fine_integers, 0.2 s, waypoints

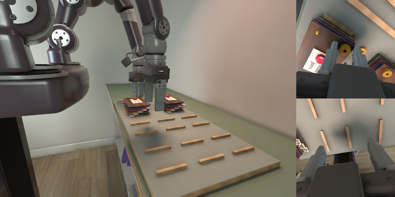R 354 -106 128, 1 0 -100, 0 -100 0, 86. L 384 187 84, -1 0 -100, 92 39 -1, 33. Base. Camera 185 -514 261, 33 91 -26, 94 -34 3
35380,-10605,12764,-31379,38,-124,8551,38425,18697,8388,-17276,-26166,93,3260,0,0,0

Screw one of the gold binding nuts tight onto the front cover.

35378,-10609,12764,-31377,38,-122,8551,38381,18667,8402,-10817,-29424,-13,3260,7,-8,-1
